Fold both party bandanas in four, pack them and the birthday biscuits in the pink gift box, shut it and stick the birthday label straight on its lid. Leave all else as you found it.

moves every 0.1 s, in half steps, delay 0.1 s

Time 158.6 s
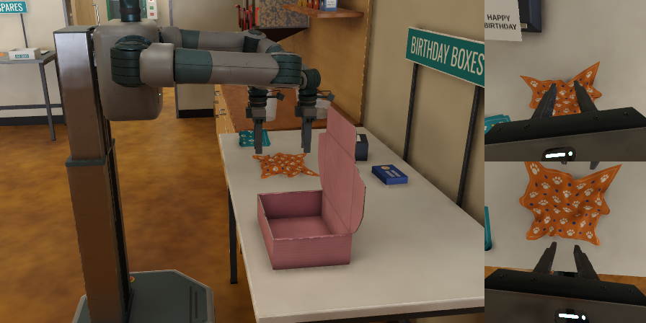C521 R508658672500600499504499400044e523567592 L554658674500600500505500400044e504566739

R544552511502492482500 L470552518500492518500
R548574513502490480500 L466574520498490520500
R538572511502492486500 L476572516498492514500
R518558506502496492500 L486560506
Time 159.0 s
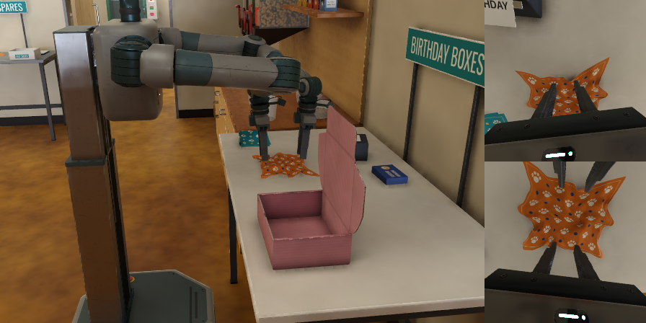C521 R515667674509600500509500400044e522571594 L550667677491600499509500400044e504572739

R506540500 L492542502
R498522498 L496520498
hold
hold
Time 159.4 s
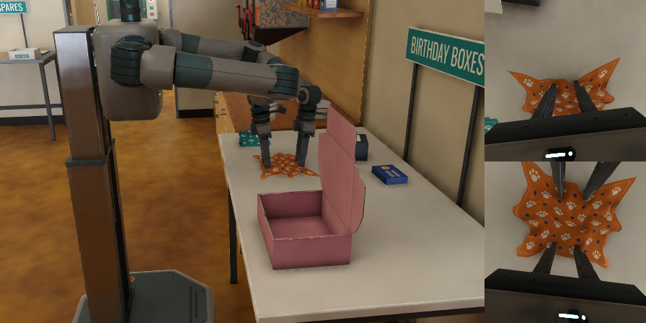C521 R517673675511599501510500400044e521576595 L549673677489599499510500401044e503577739

R498504498500500500493 L498506500500500502494
hold
hold
hold
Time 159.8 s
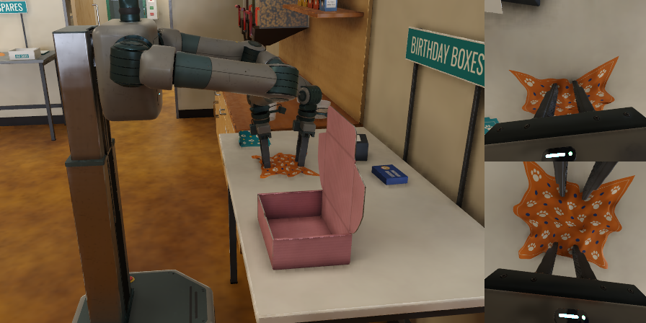C521 R517673675511599501510500400037e521577596 L549673677489599499510500401038e503577739

R498504496500500500494 L498506498500500500494
hold
R498504498500500500490 L498506498500500500490
hold
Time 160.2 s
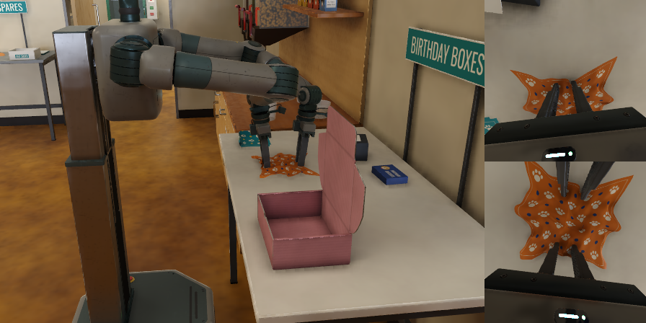C521 R516673675511599501510500400022e521577595 L549673677489599499510500401022e503577739

L496506500500502500497
hold
R500504498500500500490 L496506500500500500490
hold
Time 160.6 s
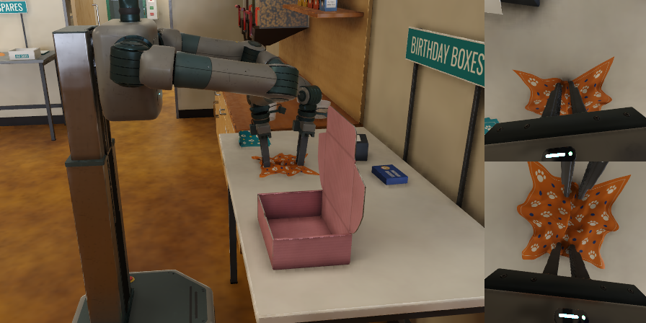C521 R517673675511599501510500400012e521577596 L549673677489599499510500400009e503577739

R498504496500500500497
hold
R498504496500500500495 L498506498500500502495
hold
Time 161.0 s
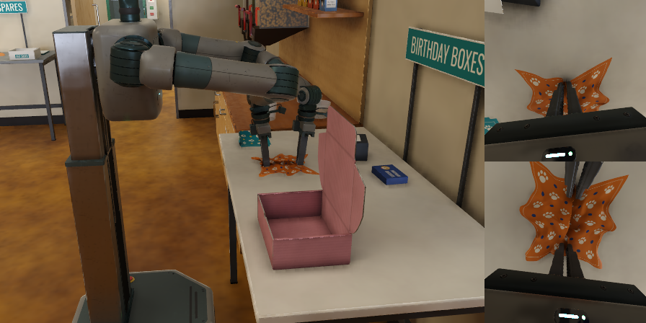C521 R517673675511599501510500401002e521577595 L549673677489599499510500401002e503577739

hold
hold
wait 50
R498480514e500482516 L494482516
R496454532 L492456532e492468530
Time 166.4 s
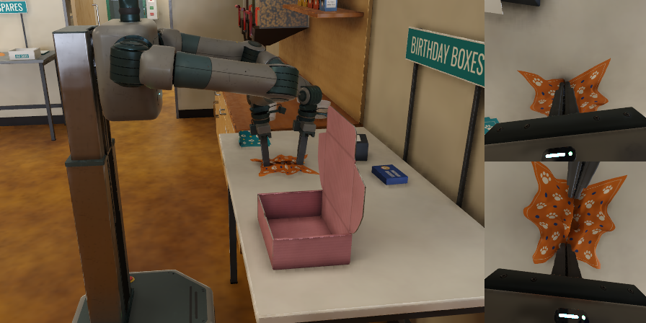C521 R517673675511599501510500401002e521577595 L549673677489599499510500401002e503578738

R495430548 L493430548
R489422550 L493420550
R491422550 L491420550
R493422548 L493422548
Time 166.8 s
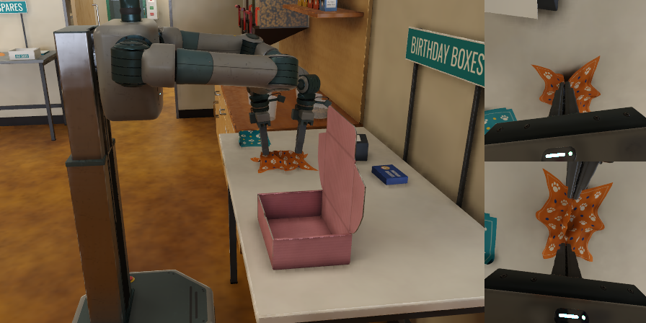C521 R516662682511599501510500401002e521570601 L548663686489599499510500401002e501571746

R495422550 L493424550
R493424552 L495424552
R493424554 L493424554e479456538
R491430550502500500500 L493430550502500500500
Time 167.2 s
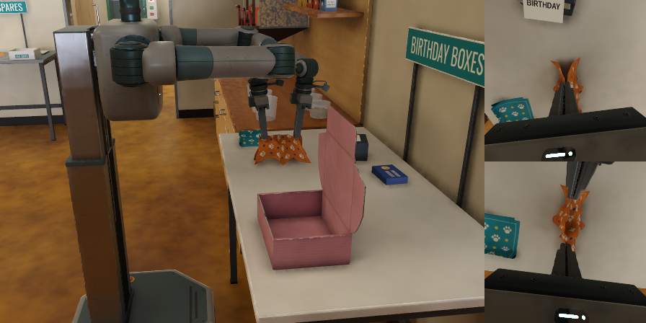C521 R515649692511599501510500401002e520563608 L547649695489599499510500401002e497564754

R494466522508500500500 L494466520508500500500
R500510486514500502500e511514462 L498510486514500502500
R503542456520500502500e521530424 L503542456520502504500
R507552440522500504500e523544400 L507550440522500504500
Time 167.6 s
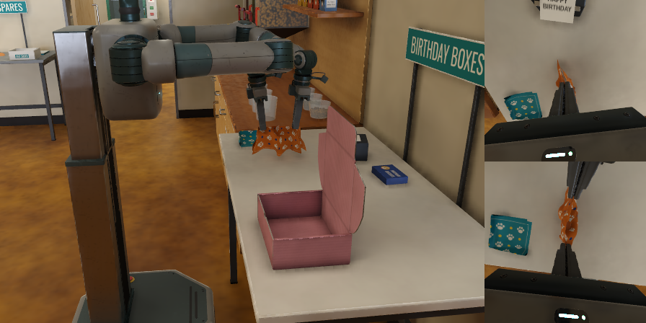C521 R514645695511599505510504401002e519560610 L546645698489599503510505401002e496558757

R505550436524500504500e518552394 L505550438524500502500
R503548438524500504500e514550386 L501546440526500502500
R501546440524500502500e506554388 L501546440526500502500
R501544440526500502500e500554384 L503542440526500502500
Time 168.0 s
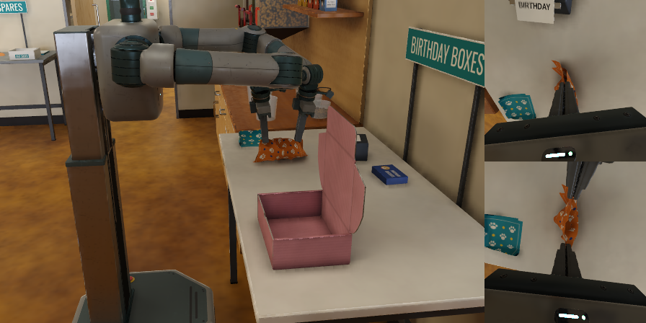C521 R516654684509598520510519402002e523567592 L547654688486597518510519402002e504562741

R503542440528500504500 L505540438526500502500
R503542438528500504500 L505540440528500502500
R503538440528500504500 L505538440528500502500
R503534442526500502500 L503534444526502502500
